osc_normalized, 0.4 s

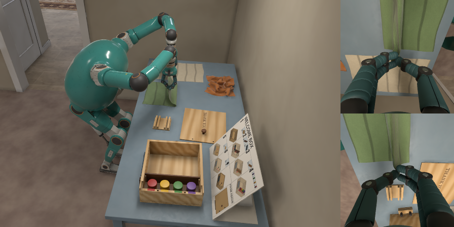R 474 -132 141, 1 0 -100, 100 7 1, 0, tips 0 -5 143, 12 6 145, -12 7 146. L 447 101 141, 0 -1 -100, -100 -7 0, 0, tips 0 3 142, 12 -6 144, -12 -7 145. Base. Camera 649 -1544 1090, -9 77 -63, 99 14 4

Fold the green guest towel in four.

[-0.192, -0.016, -0.165, 0.000, 0.000, 0.000, 1.00, 0.000, 0.000, 0.000, 0.000, 0.000, 0.000, 0.000, 0.000, 0.000, -0.198, -0.008, -0.163, 0.000, 0.000, 0.000, 0.99, 0.000, 0.000, 0.000, 0.000, 0.000, 0.000, 0.000, 0.000, 0.000, 0.000, 0.000, 0.000]
